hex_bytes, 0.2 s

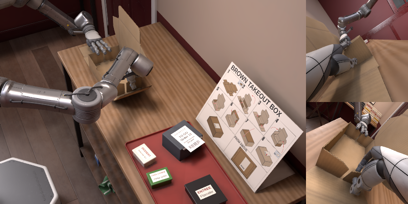R -112 1281 1422, -3 100 8, -36 -9 93, 6, tips 17 35 122, 19 66 124, 7 47 74, -11 44 68. L -292 1337 1674, 23 82 -53, -42 58 70, 59, tips 26 -88 116, 37 -158 101, 6 -170 105, -25 -160 100. Base. Camera 1333, -1 70 71, 100 1 0

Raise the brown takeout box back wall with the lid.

80681076D800800800DB37F07B07F67F985C7FB8037FB8248007FF80C800800800800800800723800800800800800800800800800800807814800800800
